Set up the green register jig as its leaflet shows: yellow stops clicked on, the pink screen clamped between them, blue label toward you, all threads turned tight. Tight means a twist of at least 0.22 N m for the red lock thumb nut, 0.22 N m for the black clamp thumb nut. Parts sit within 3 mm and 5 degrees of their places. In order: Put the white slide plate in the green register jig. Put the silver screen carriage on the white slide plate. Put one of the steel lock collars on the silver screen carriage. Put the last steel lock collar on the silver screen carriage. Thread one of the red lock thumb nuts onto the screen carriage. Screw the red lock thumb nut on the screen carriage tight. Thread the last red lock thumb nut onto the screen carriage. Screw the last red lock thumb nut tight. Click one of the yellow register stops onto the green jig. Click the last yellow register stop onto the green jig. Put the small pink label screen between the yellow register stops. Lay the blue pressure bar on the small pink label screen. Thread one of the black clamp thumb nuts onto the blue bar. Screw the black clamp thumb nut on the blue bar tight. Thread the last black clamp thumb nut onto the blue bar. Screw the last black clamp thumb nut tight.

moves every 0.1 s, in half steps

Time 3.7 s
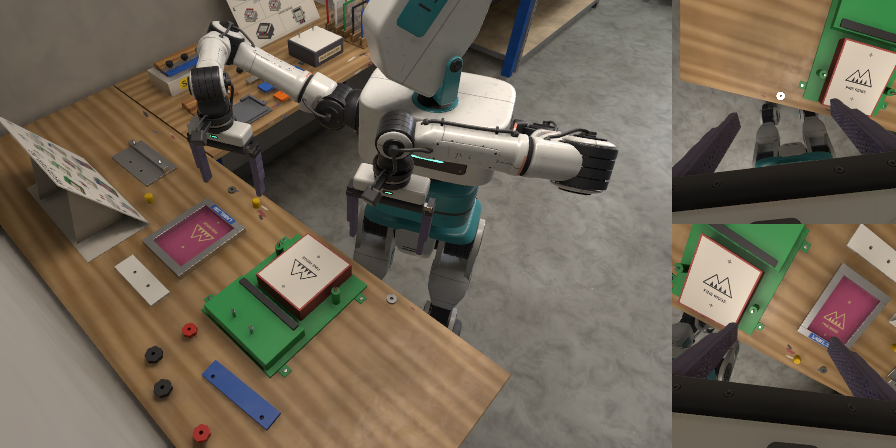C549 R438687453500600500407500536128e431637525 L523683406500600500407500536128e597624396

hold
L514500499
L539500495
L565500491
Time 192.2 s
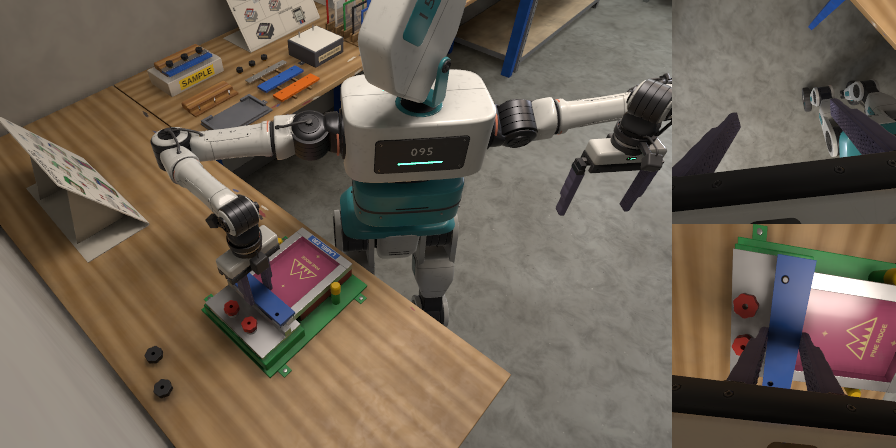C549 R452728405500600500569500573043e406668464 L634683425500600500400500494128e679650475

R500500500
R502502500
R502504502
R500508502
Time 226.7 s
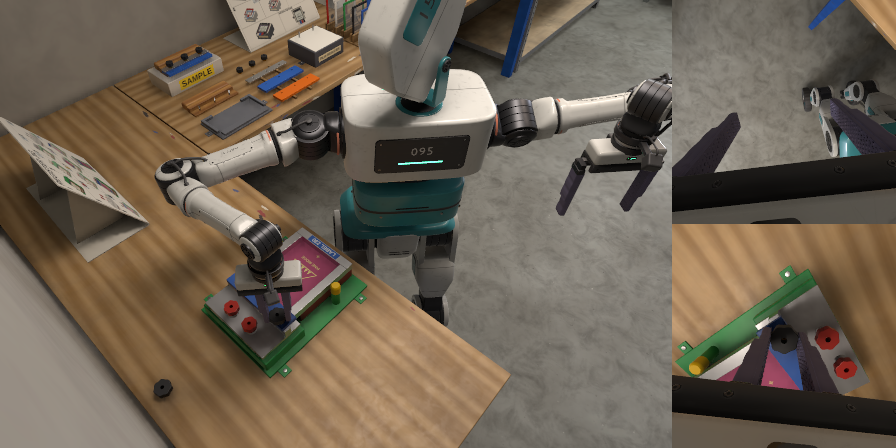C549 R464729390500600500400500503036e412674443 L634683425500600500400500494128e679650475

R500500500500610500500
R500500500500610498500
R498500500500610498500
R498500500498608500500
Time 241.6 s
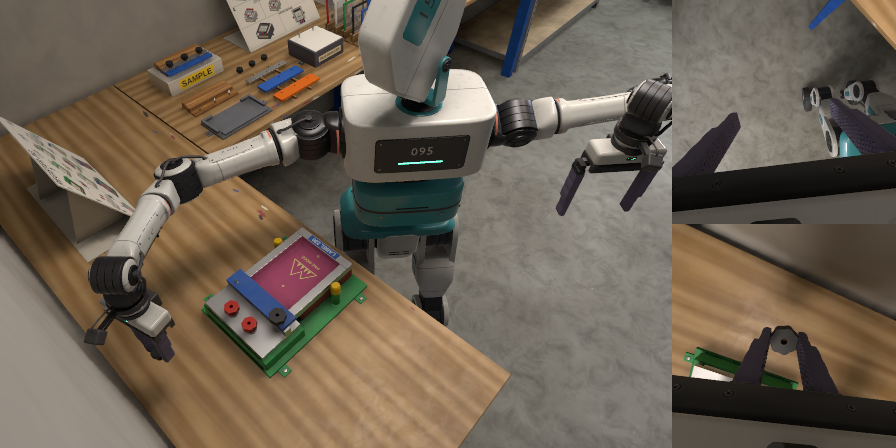C549 R407721369499600498411500546036e413671441 L634683425500600500400500494128e679650475

R551470583502468498500
R555488587502468498500
R557498591502468498500
R557502591502468496500
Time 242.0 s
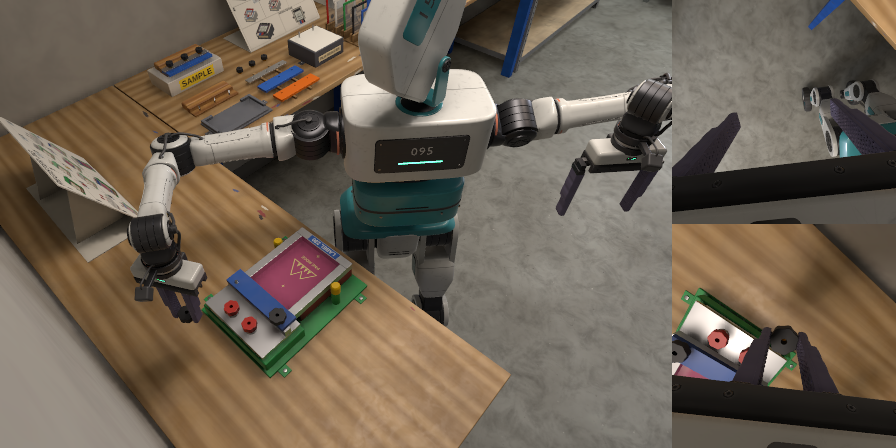C549 R418718388499600498403499523036e407668459 L634683425500600500400500494128e679650475

R557502591502468496500
R557502589502468498500
R557504589502470498500
R555512587502470498500e502488568
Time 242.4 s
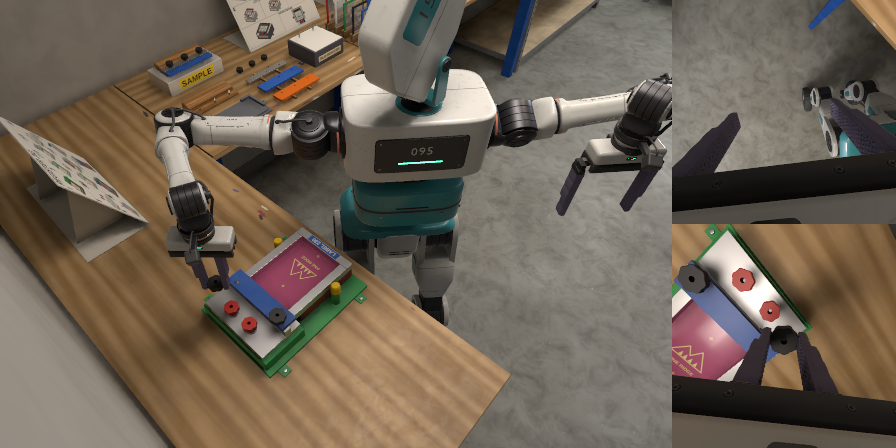C549 R430719408499600499400499500036e405663476 L634683425500600500400500494128e679650475

R545530568502474498500e504496554
R530542545502482496500
R516536523
R505520506
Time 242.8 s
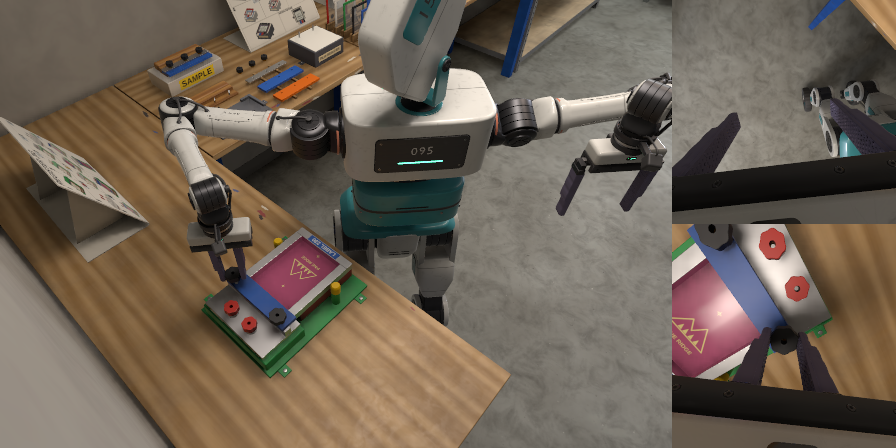C549 R436726416500600500401500489036e406662485 L634683425500600500400500494128e679650475

R500508500500500500500
hold
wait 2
R502500498
R504504498
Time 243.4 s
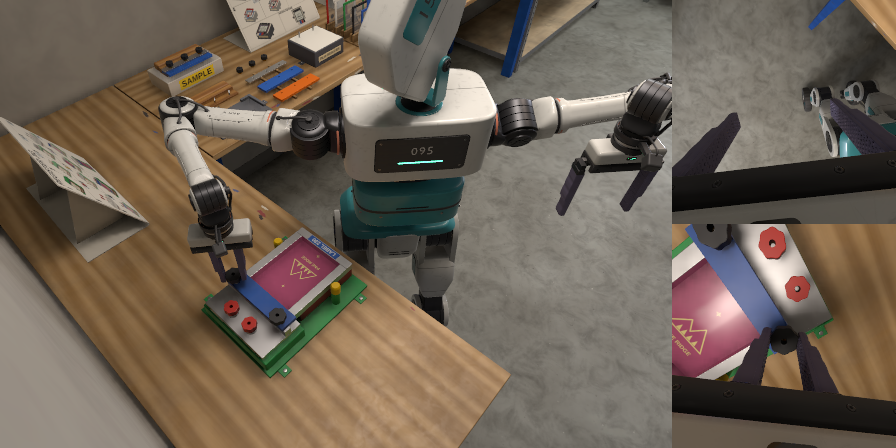C549 R436726416500600500401500489036e406662485 L634683425500600500400500494128e679650475

R502508498
R500510500
R500510500
R500510500
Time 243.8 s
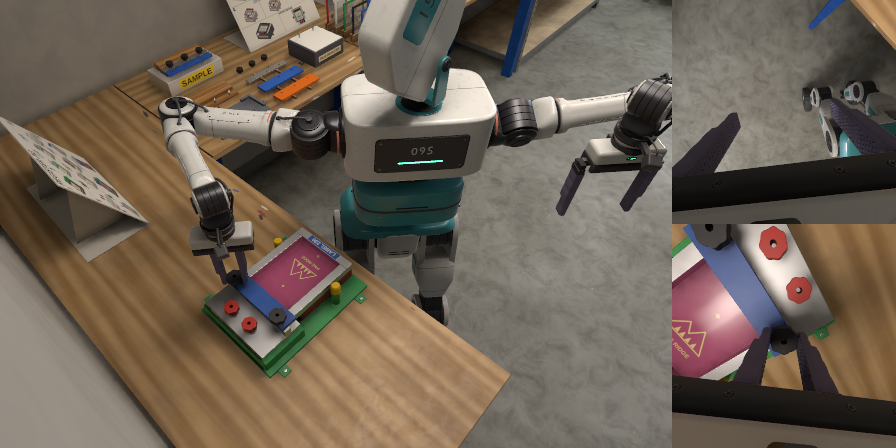C549 R437728416500600500401500489036e406662485 L634683425500600500400500494128e679650475

hold
R500500500
hold
hold
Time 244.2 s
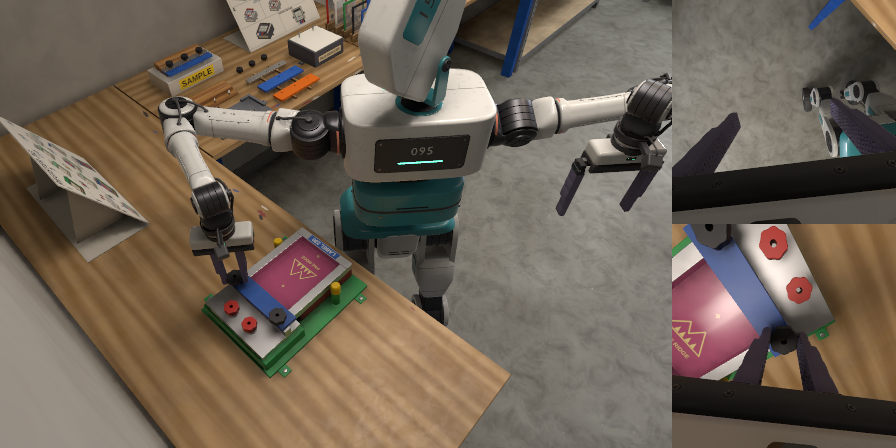C549 R437728416500600500401500489036e406662485 L634683425500600500400500494128e679650475

hold
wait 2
R500502500500544500500
R500502500500590500500
R500502500500606498500
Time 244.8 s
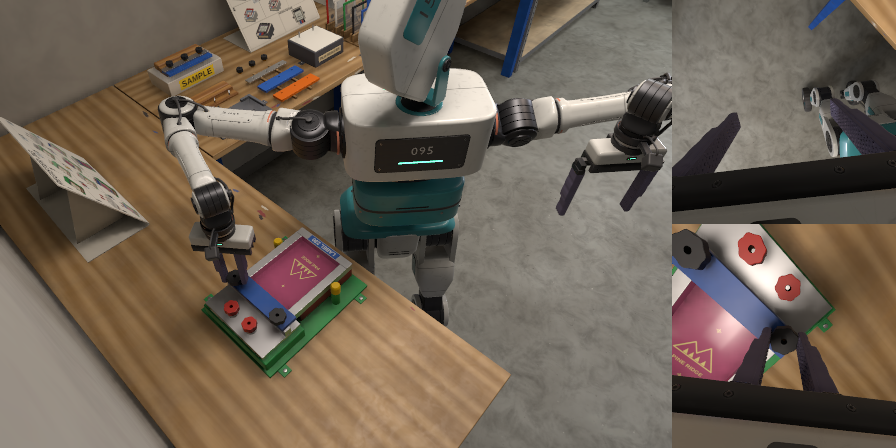C549 R437728416500600500402500522036e406662485 L634683425500600500400500494128e679650475

R500502500500608498500
R500502500500608498500e500502502
R500502500500606498500
R500502500500606498500
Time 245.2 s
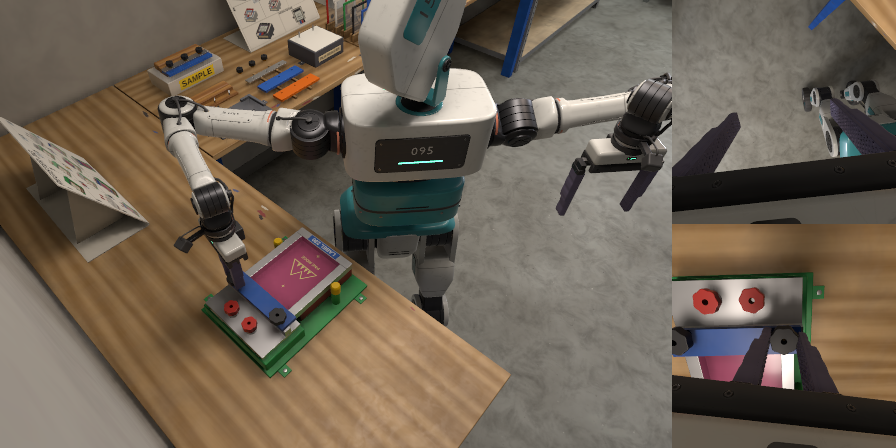C549 R436728416500600500449500586036e406661485 L634683425500600500400500494128e679650475

R500502500500608498500
R500502500498608498500
R500500498498606500500e500504502
R500500498500606500500
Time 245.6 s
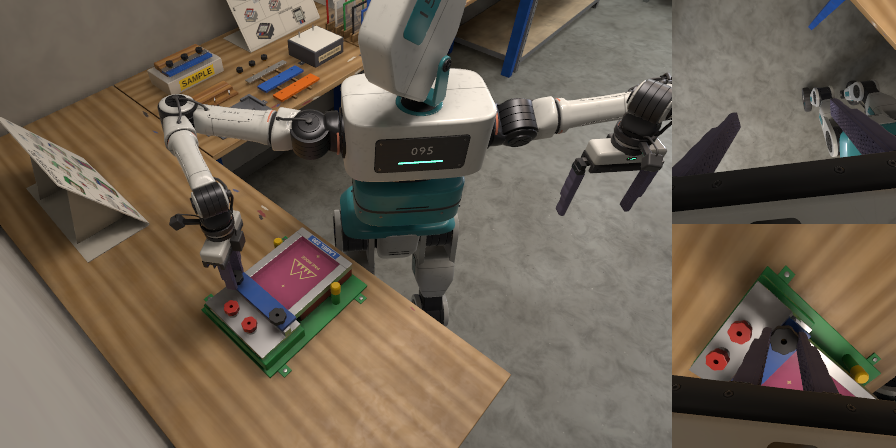C549 R436728416500600500528500596036e406661485 L634683425500600500400500494128e679650475

R500500498500608500500
R500500498498608500500
R500500498498606500500
R500498498500606500500e498502502
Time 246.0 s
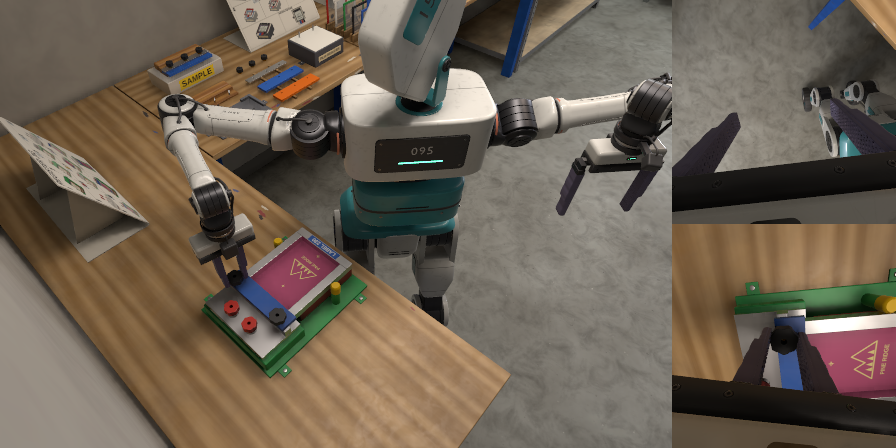C549 R437728416500600500589500546036e406660485 L634683425500600500400500494128e679650475

R500498498500608498500
R500498498498608500500
R500498498498606500500
R500498498500606498500
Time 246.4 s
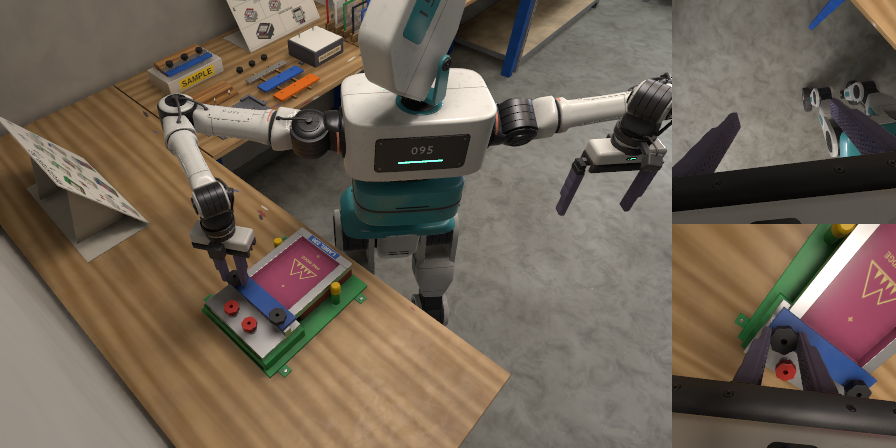C549 R437728416500600500594500466036e406660485 L634683425500600500400500494128e679649475

R500498498500608498500e500506498
R500496498498608500500
R500496498498606500500
R498496498498606500500
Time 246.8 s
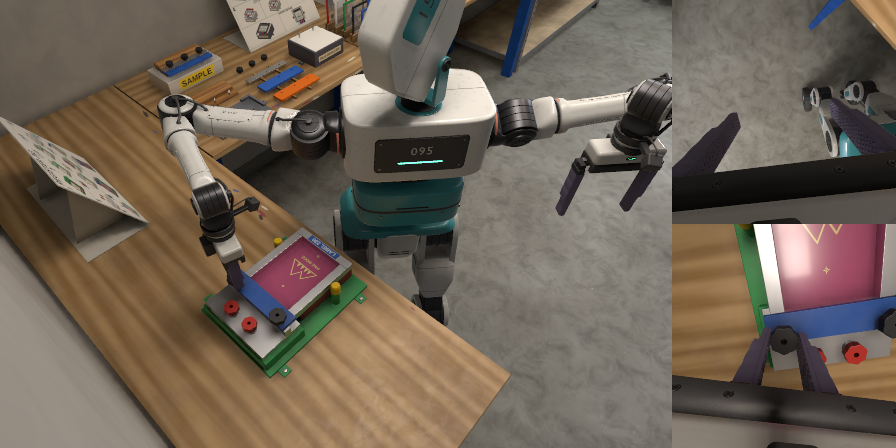C549 R437728416500600500540500408036e406660485 L634683425500600500400500494128e679650475

R498496498498608500500
R498496498500608500500
R498494498500606500500e500502498
R498494500498606500500
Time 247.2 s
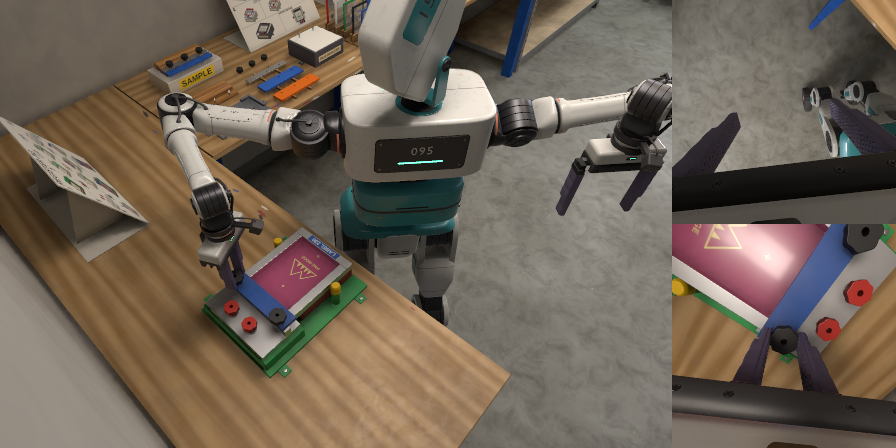C549 R437728416500600500461500408036e406660485 L634683425500600500400500494128e679650475

R500494500500600500500
R500494500500562500500
R500494500500522500500
hold
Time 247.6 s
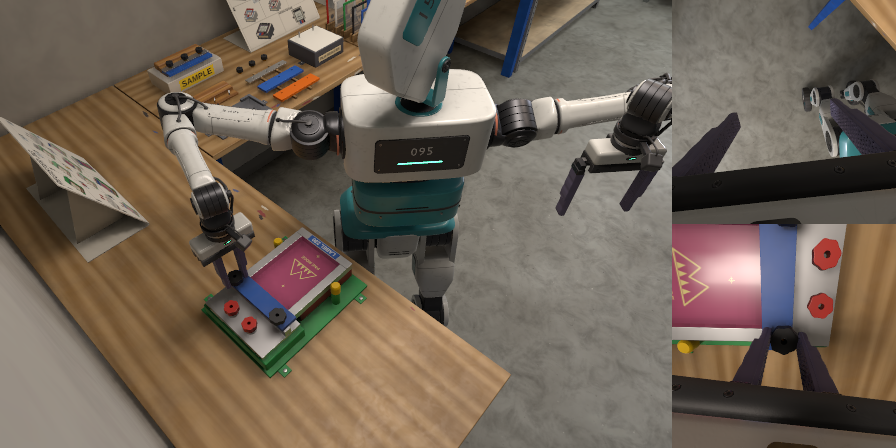C549 R437728416500600500423500437036e406659485 L634683425500600500400500494128e679650475

hold
R500500500
hold
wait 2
R500500500500500500513
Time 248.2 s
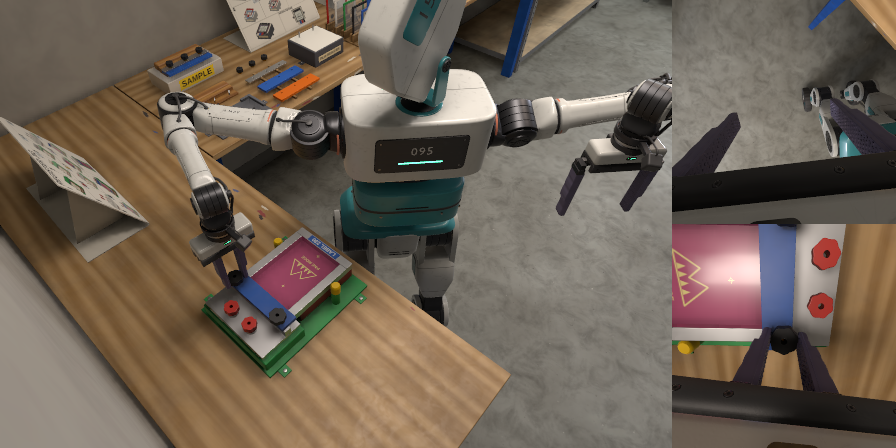C549 R437728416500600500422500437036e406659485 L634683425500600500400500494128e679650475

hold
hold
hold
R502500500500496500500
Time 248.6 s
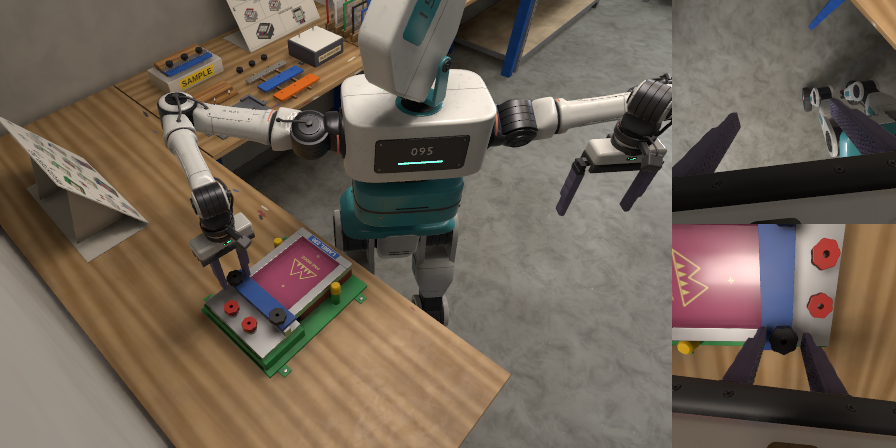C549 R437728416500600500423500437049e406659485 L634683425500600500400500494128e679650475

R500498500500462500500
R498498500500418500500
R498500500500396502500
R500502500500392502500
